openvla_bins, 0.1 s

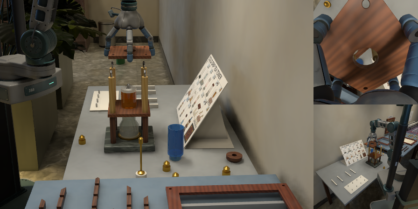R -103 -200 1651, -1 93 36, 100 -2 7, 153, tips 0 -86 158, 86 0 158, 0 86 158, -86 0 158. Base. Camera 1459, 0 -94 -35

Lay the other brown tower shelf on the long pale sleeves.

127 135 117 128 128 128 220 128 128 128 128 128 128 128 128 128 128 128 128 128 128 128
